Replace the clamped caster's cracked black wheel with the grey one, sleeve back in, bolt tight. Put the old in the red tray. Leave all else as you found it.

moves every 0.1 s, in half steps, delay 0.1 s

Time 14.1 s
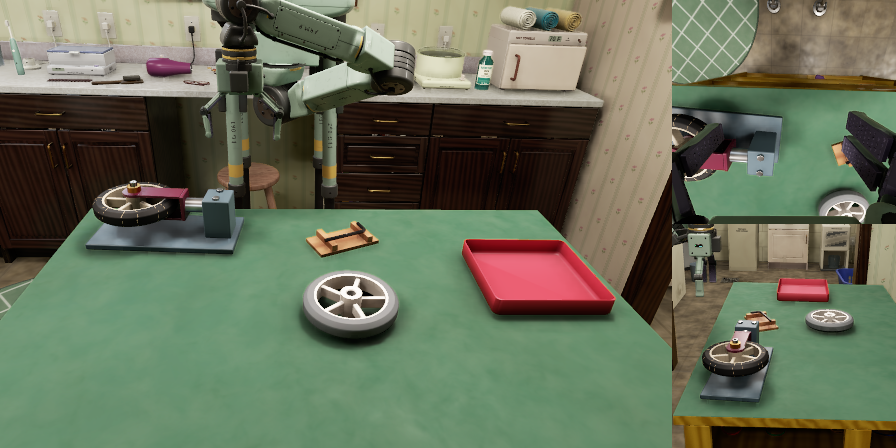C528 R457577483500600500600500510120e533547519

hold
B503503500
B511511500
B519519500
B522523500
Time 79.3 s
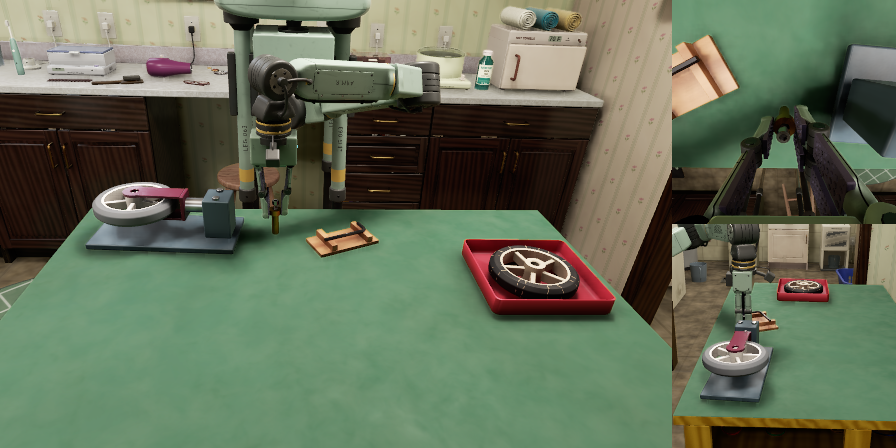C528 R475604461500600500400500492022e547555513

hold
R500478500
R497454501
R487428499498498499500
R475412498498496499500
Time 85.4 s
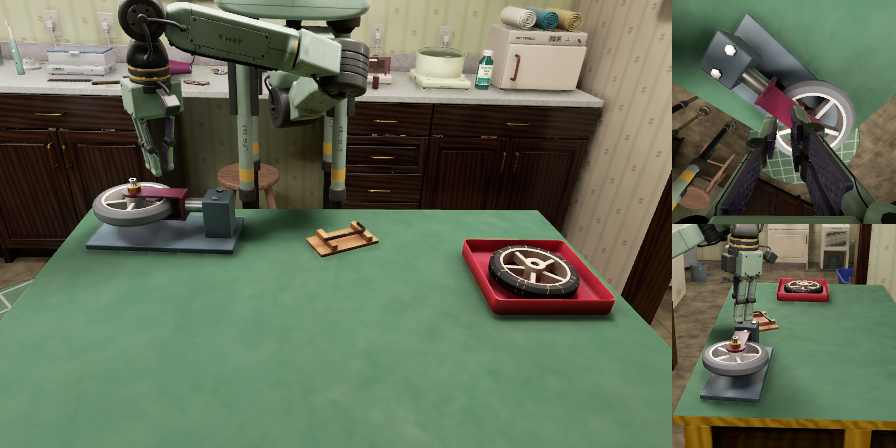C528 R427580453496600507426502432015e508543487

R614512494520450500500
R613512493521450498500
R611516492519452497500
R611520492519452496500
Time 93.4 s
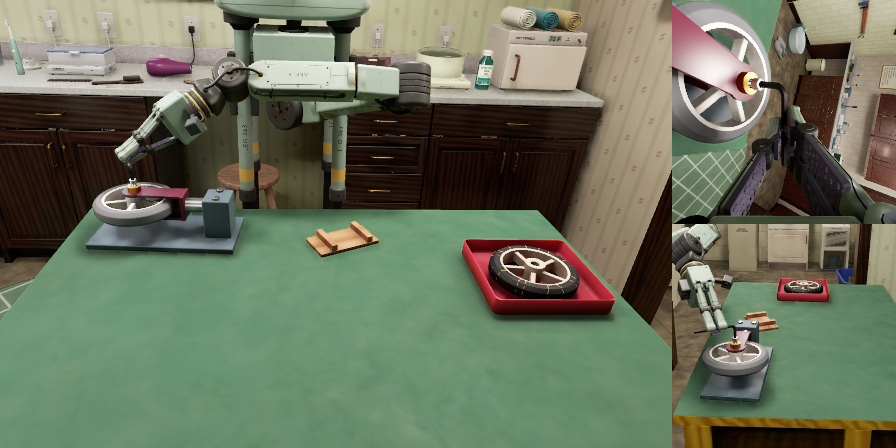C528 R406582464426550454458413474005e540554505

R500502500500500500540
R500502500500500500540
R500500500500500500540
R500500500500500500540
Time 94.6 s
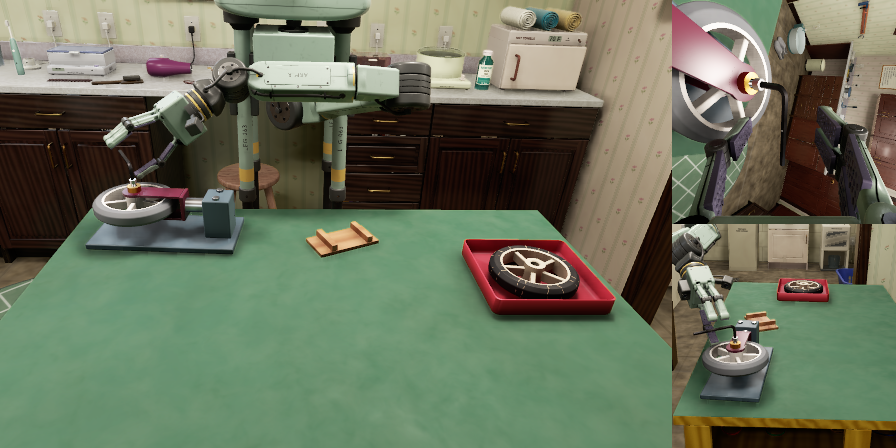C528 R406582464426550454458413474070e540554505

R499500497512500483500e479486484
R499498497522500466500e455470469
R498498499529500454500e432470450
R499498502532500448500e415474440
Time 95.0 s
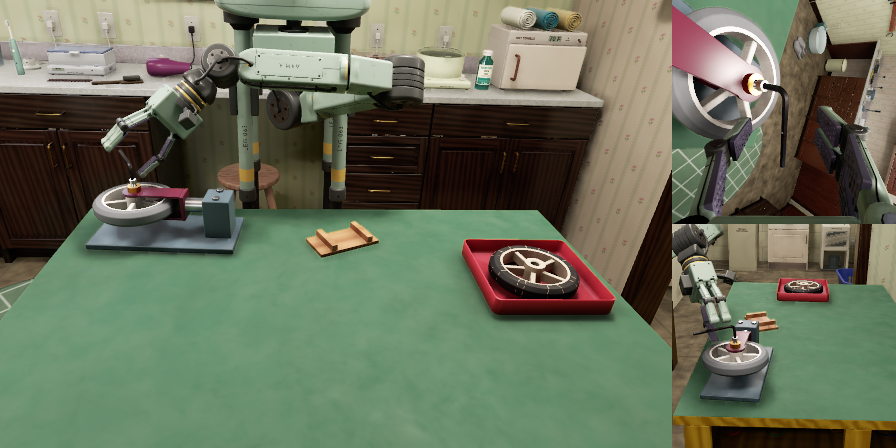C528 R406582463436566460445424465070e536551502

R500502504533500447500e404494431
R504502506533500447500e395496436
R508504508533500447500e392498443
R510504507533500447500e395484460
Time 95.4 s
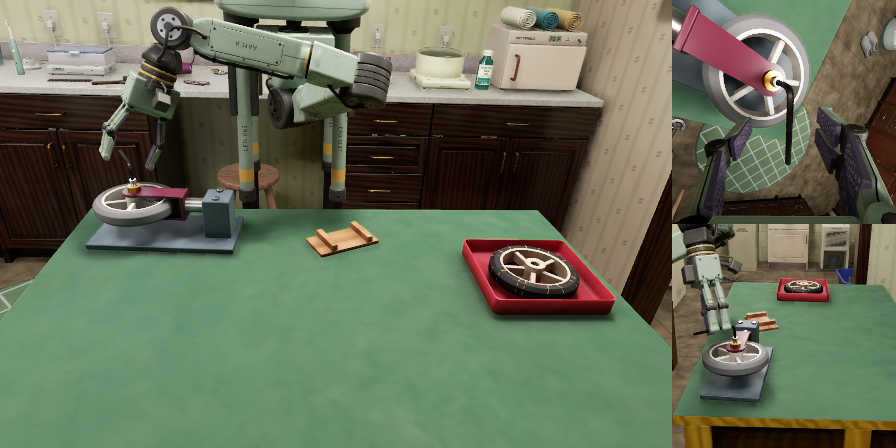C528 R406582465470594482420465451070e511548486

R512506508531500450500e404474475
R514506508525498459500e422474487
R519504517514498473500
R529502524
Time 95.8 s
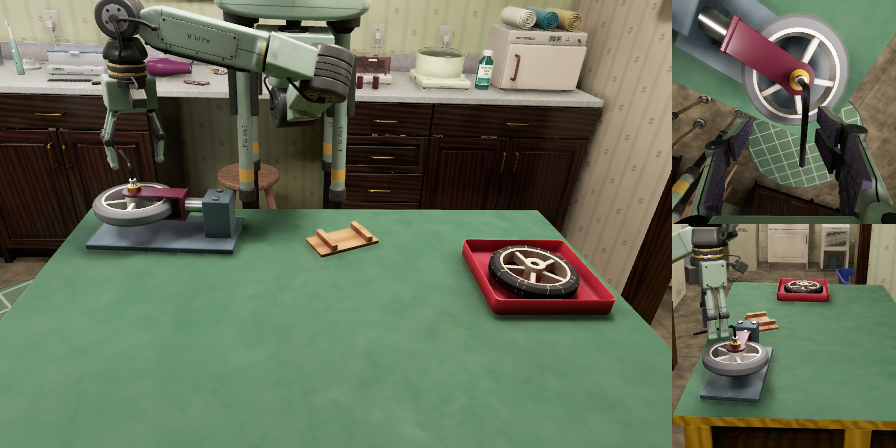C528 R409583467498600500415498447070e497544483

R548500526
R566500518
R582500488500498500500
R587500453
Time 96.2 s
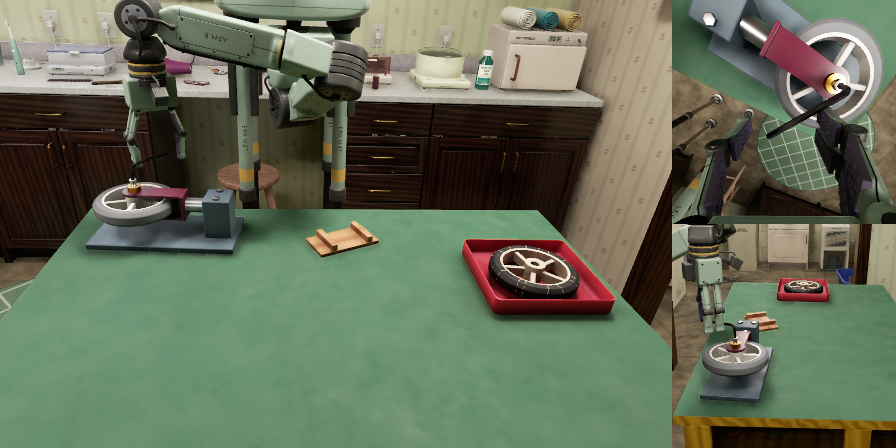C528 R420583471500600499415499447070e504544486

R558500419
R513502401e479518482
R458502411501498498500
R419502436
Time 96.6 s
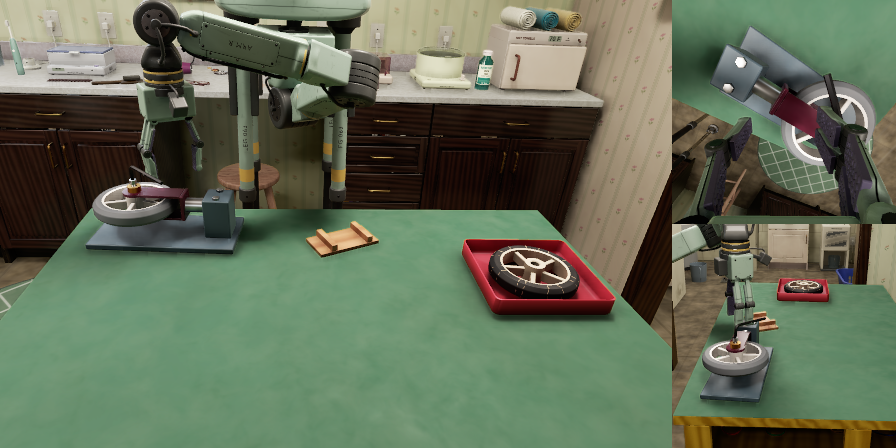C528 R426583452500600501416500446070e507548485

R399500486
R399500534
R434500576497498501500
R473500600
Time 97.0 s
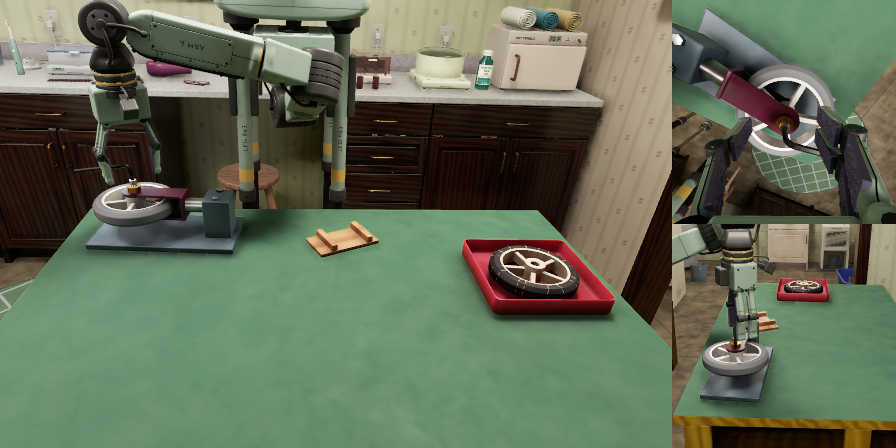C528 R408583456501600500416501445070e492545481

R530500594e553494515
R573500572e582504521
R598500522502498501500e593512526
R598500476e582520523
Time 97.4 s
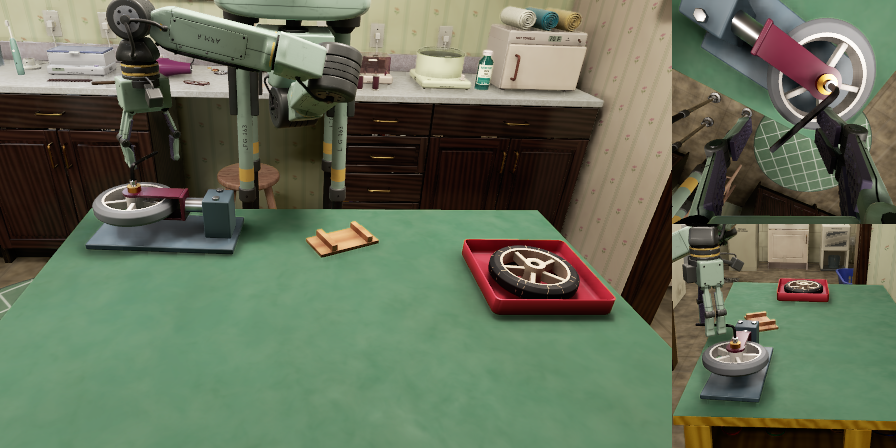C528 R417583470500600499417499445070e501544484

R568500430
R527502405501498498500
R475502404
R431502428
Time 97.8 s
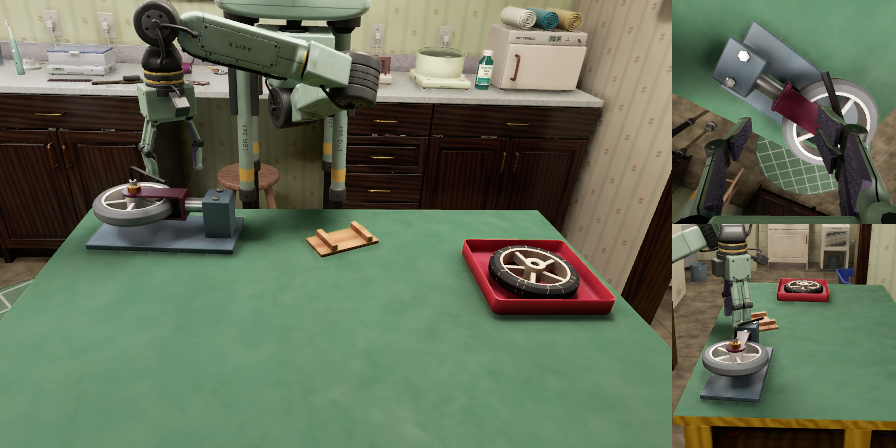C528 R429584455500600500417500444070e511548486

R403500472498498499500
R401500522
R422498566e455492493
R462500595e497494503
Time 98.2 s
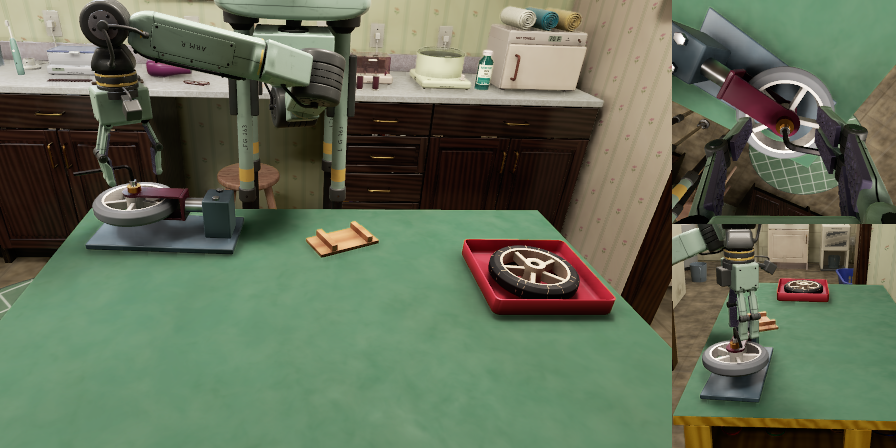C528 R410584453501600500418501443070e494546481

R517500600499498502500
R564500579
R593500533
R601500490
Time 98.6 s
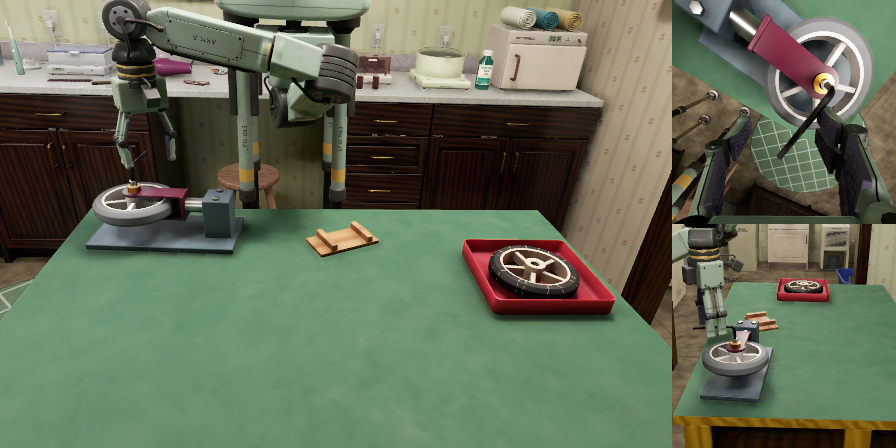C528 R416584471500600499418499442070e500545484

R579500441503498499500e556508521
R542500409
R488502403
R443502416
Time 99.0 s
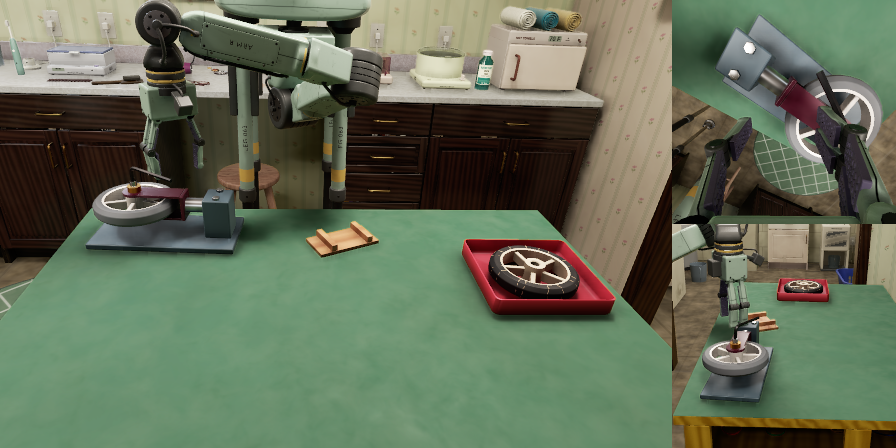C528 R429584457500600500419500441070e512546487

R409500458498498499500
R397500505
R414500556
R447500590
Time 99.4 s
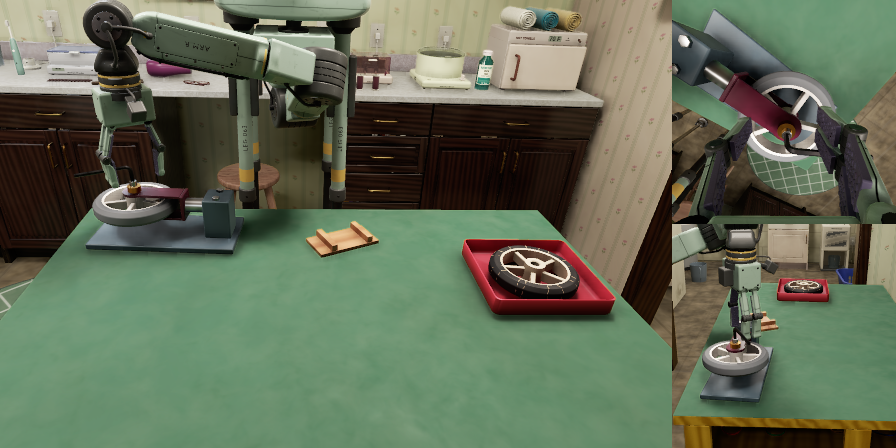C528 R411584452501600500420501440070e495546482

R504500600499498502500e533492510
R551500588e569500517
R588500548e592506525
R601500503e593514528
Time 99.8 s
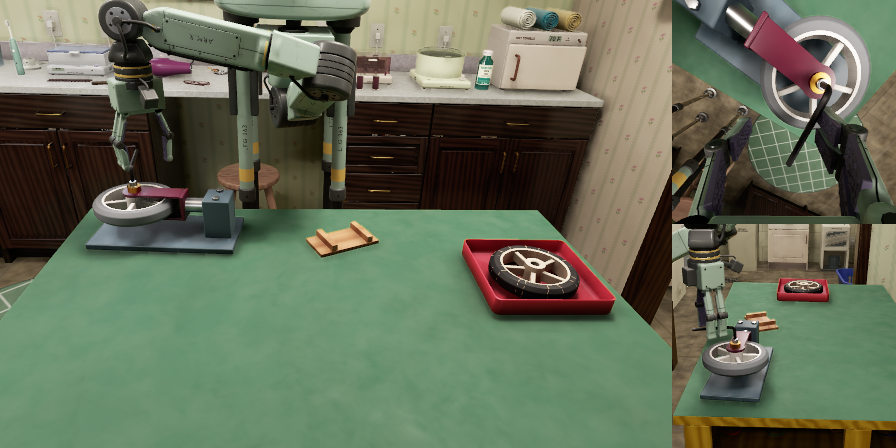C528 R417584471500600499420499440070e504544485

R585500452503498499500e563520517
R555502415e525520502
R503502400e473514482
R455500410500498500500
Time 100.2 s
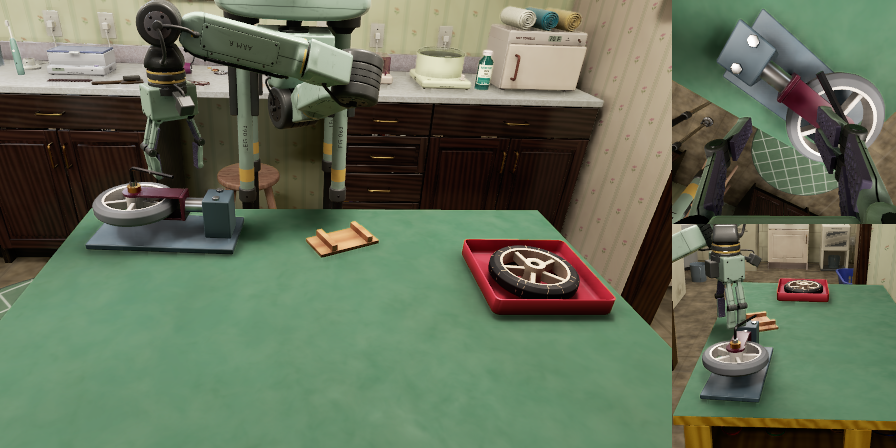C528 R428584456500600500421500439070e510548486

R416500447
R400500488
R413500529
R438500556
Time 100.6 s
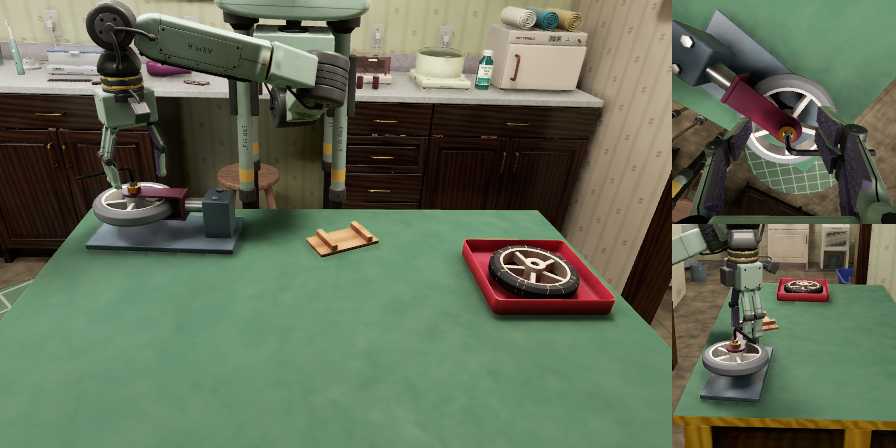C528 R412584451500600501421500438070e496547481

R468500562498498499500
R488500561e503508497
R503500547e511514496
R511500535
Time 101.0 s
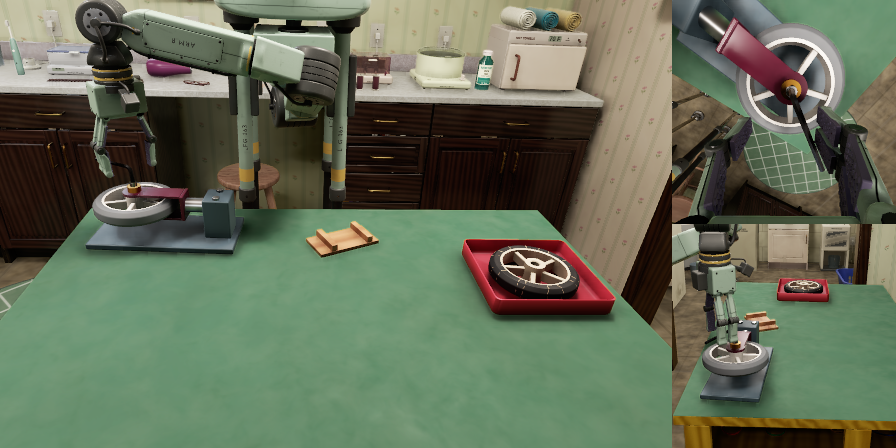C528 R406584463501600499422500438070e491546481

R513500525
R510500517
R507500510502500501500
hold
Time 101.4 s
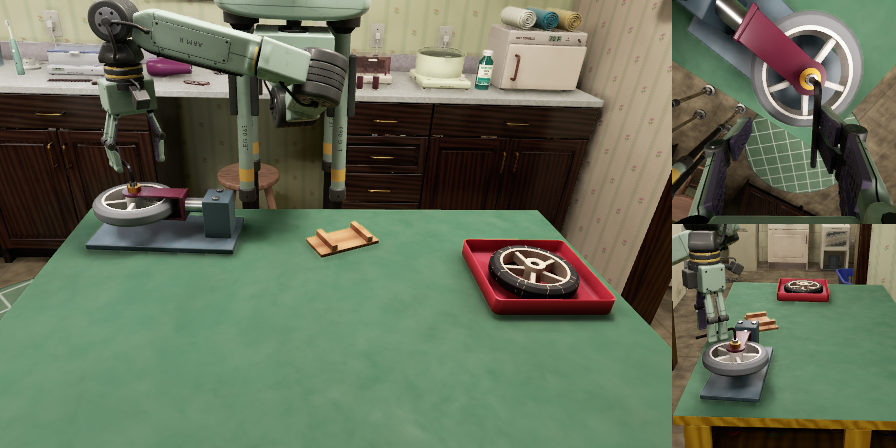C528 R408584468500600499422500438070e494546481

R500500500
hold
hold
hold
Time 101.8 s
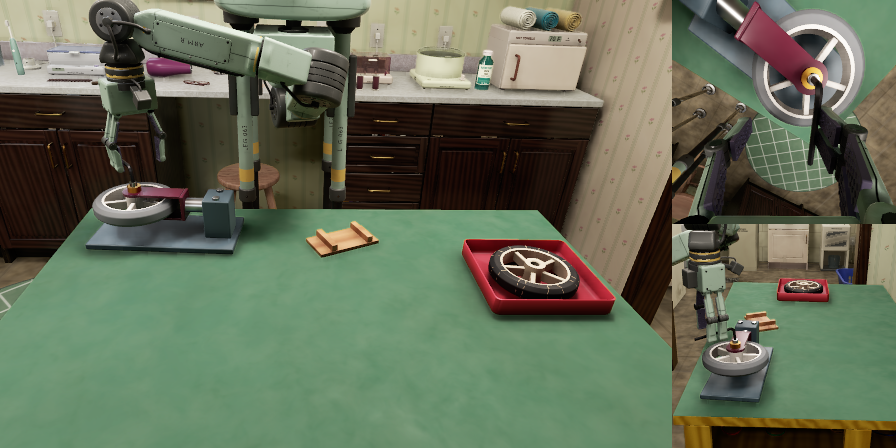C528 R409584468500600500422500438070e495546481

hold
R492500494
R484498486500500500460
R481496483500500500460
R481496483500500500460
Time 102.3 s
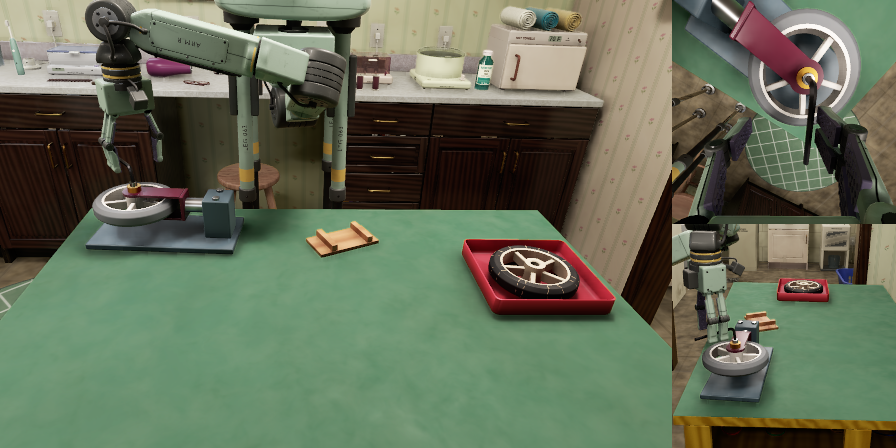C528 R407584467500600500422500438070e493546481

R481496483499500502460
R483496484497500501460
R489498491498500499460
R495500496500500500460
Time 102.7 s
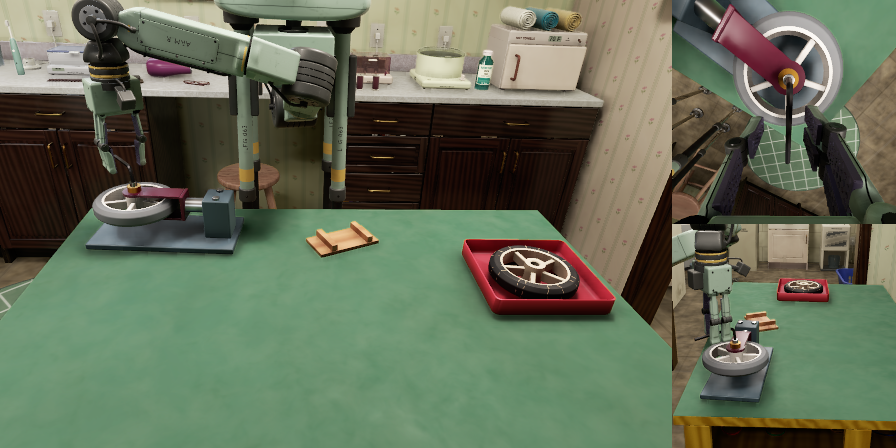C528 R403583464500600500422500438040e489546480

hold
hold
hold
hold
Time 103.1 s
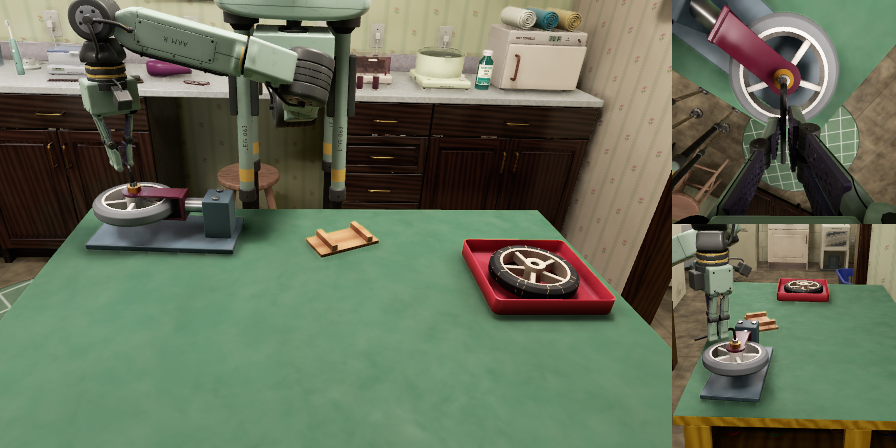C528 R403583463500600500422500438006e488546480

R505498504500516500500
R510498507500530500500
R512498508500536500500
R512498508500536500500
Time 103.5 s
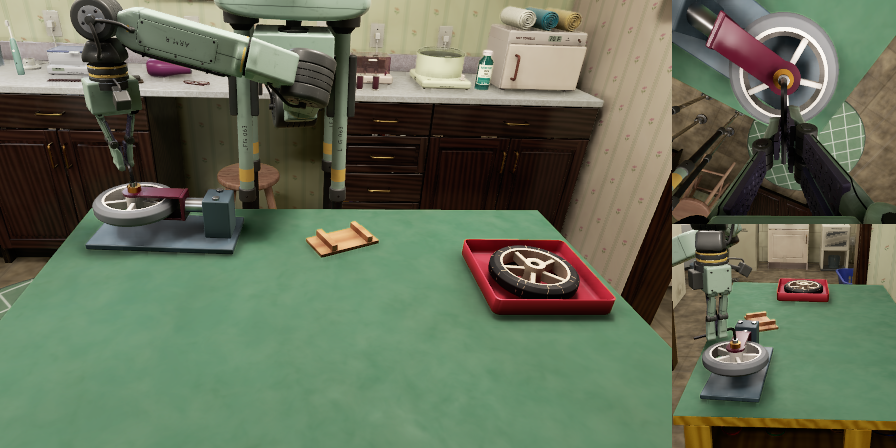C528 R404583464500600500416500446005e489547480

R513498506498536499500
R515498507498538499500
R515498505499538497500
R515498505499536497500e506514496
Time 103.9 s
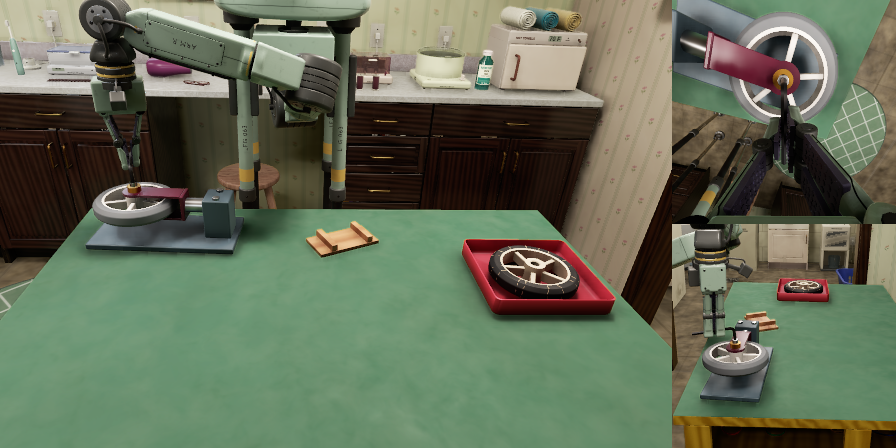C528 R406583465499600500405499470005e492549480

R514498504498536499500e508512497
R514498502498538499500e514496504
R517498501498538499500e516484509
R517498501496538498500e514488508
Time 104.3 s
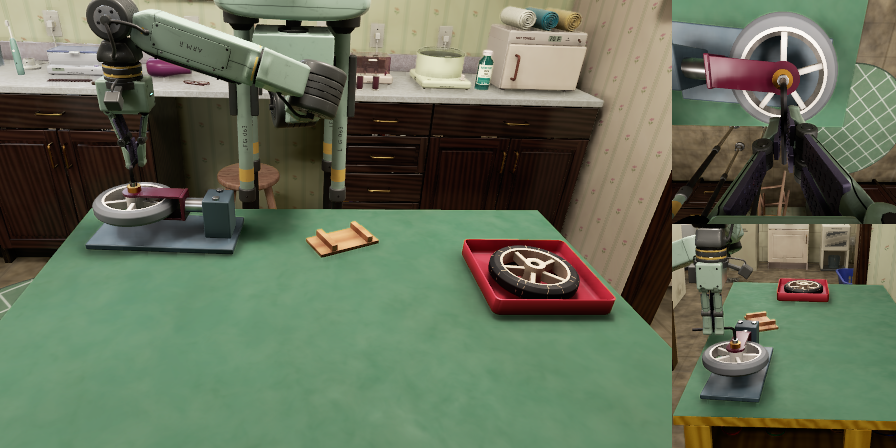C528 R409583465499600501400499494005e494551479

R518500499496540498500
R516500498497540497500
R516500498497540497500
R517500497496538498500e514498504
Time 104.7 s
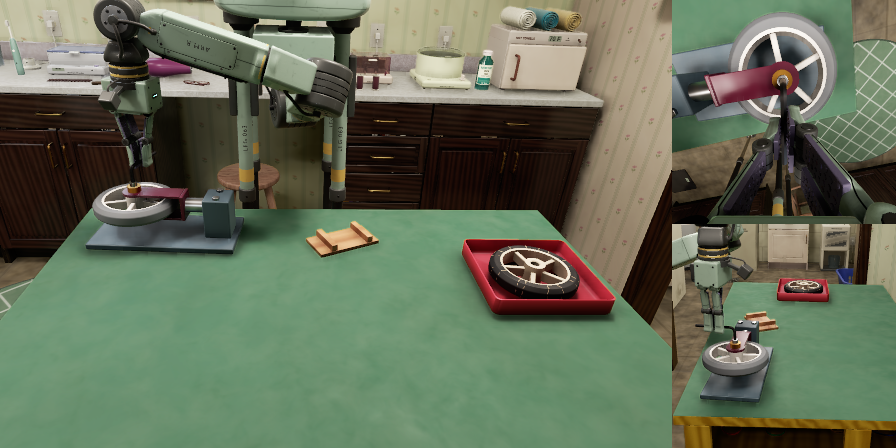C528 R412583465499600501402499520005e496551480

R512500499496526498500e513492506
Re505492504
R506502501
hold
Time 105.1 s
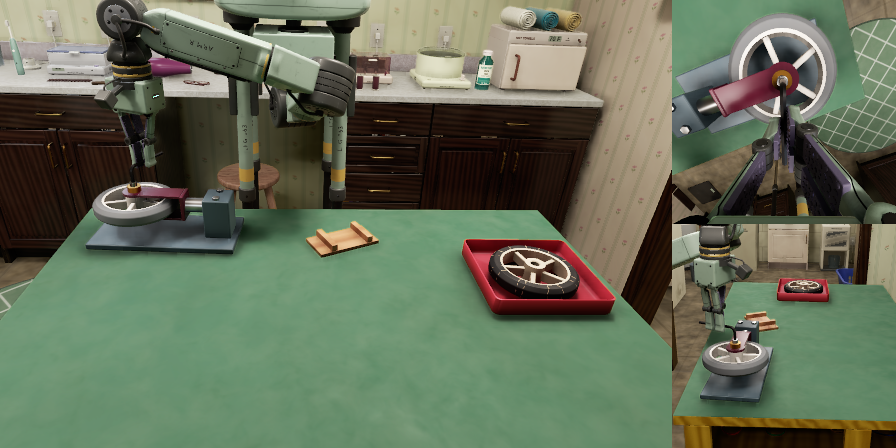C528 R413583465500600501406500535005e498550481

R504502502498504499500
R501504503498494499500
R497504503498484499514
R497504503498486499500
